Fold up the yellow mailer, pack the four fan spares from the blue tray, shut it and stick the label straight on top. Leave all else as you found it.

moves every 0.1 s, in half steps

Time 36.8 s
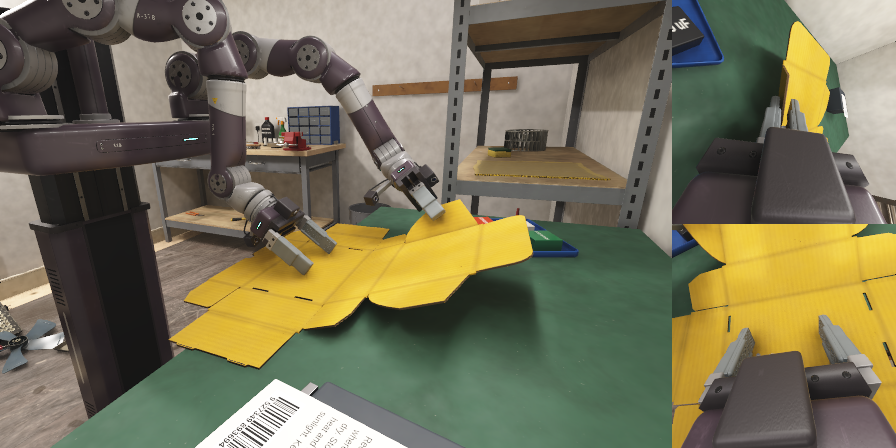C517 R492563401576557468461501408094e443462418 L545545404527539412442434453014e487470467

L465448510509530478500
L458450515512528476500
L453454518514526475500
L448460519517524473500
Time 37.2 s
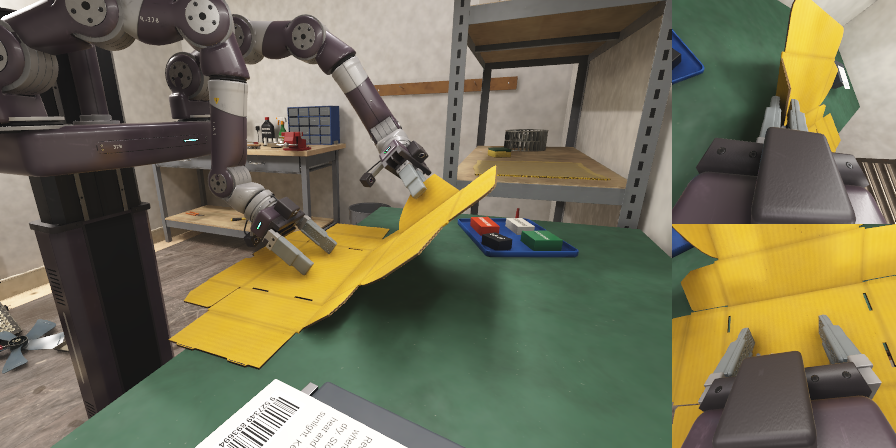C517 R492563401576557468461501408094e444462418 L537535408517544412423449461014e484458470

L446466520517522471500
L444474522517520471500
L439480525518516469500
L436486526518514467500
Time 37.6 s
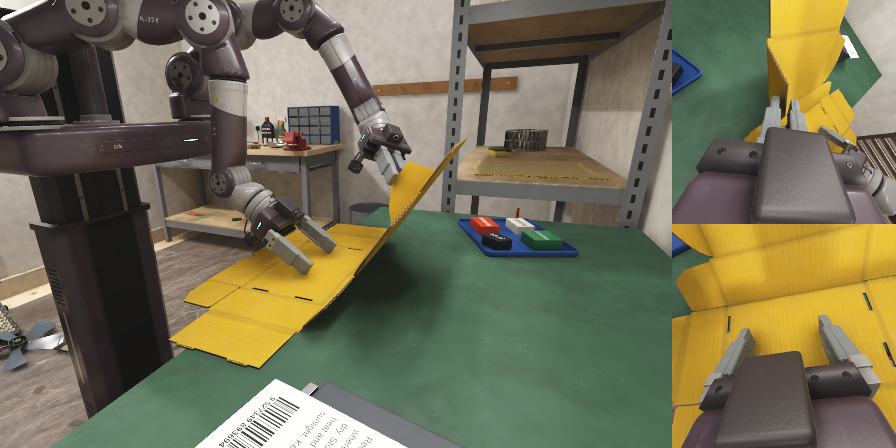C517 R492563401576557468461501408094e444462418 L526530413516551416410473466014e478445471

L436492526520510468500
L438500527520506468500
L440506527520504468500
L447510524519502472500
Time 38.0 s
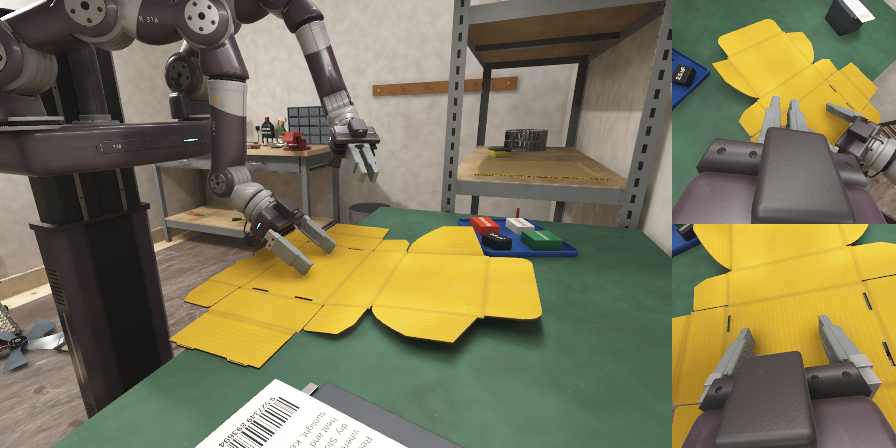C517 R492563401576557468461501408094e444462418 L513530419525557422405500469014e469435472

L459510519516502477500
L485504505506500493500
L514498491496500509500
L540492479487500522500
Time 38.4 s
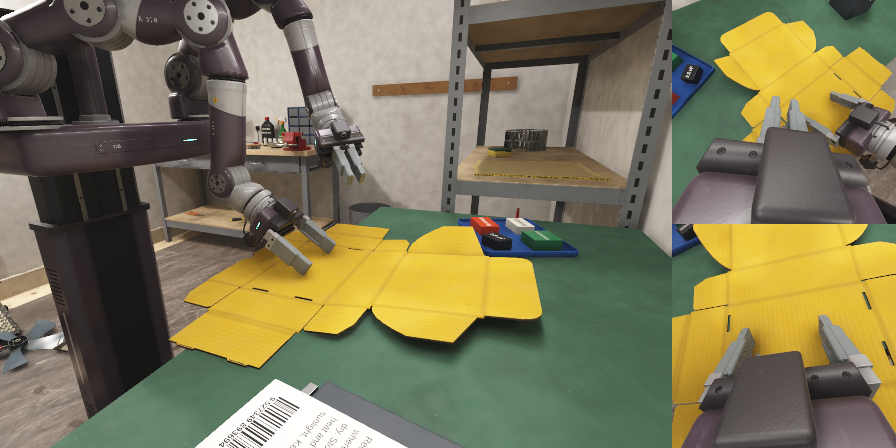C517 R491563401576557468461501408094e444462418 L509530421529559425405508469014e466434472

L552490471482500531500
L558494471480498534500
L558500471480494532500
L558504471480492532500
